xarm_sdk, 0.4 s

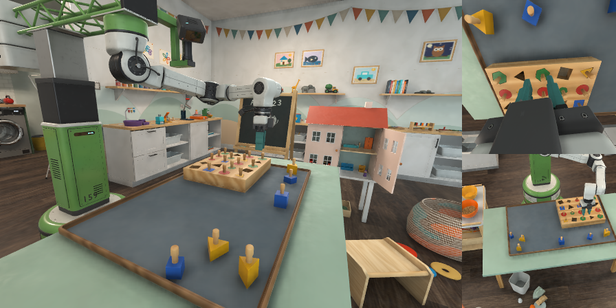R 774 222 881, -1 0 -100, 12 -99 0, 32. Base. Camera 1018 -572 1050, -41 88 -24, 90 43 3
arm.set_servo_cartesian([773.7, 222.3, 881.1, -179.9, 0.3, 6.6])
arm.set_gripper_position(292)
base.move(0.0, 0.0, 0.0)

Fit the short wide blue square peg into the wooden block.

arm.set_servo_cartesian([865.3, 227.8, 877.3, -179.7, -0.1, -0.4])
base.move(0.1, 0.0, 0.0)
